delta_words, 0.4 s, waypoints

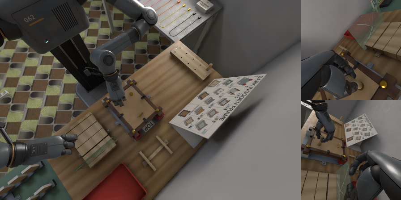R -285 558 23, 1 100 0, 97 -1 23, 9, tips 17 28 108, 25 64 109, 6 44 75, -13 40 66. L -139 688 247, 1 100 0, -38 0 92, 8, tips 18 -36 123, 25 -60 124, 6 -61 124, -13 -40 64. Base. Camera 805, 4 94 34, 100 -4 0

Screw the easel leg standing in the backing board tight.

R right 1 tipaway 0 close 1t500500500i500501500m500500500r500500500 L right 2 cw 46 close 8t503474488i499511496m500512495r500500496 B500500500
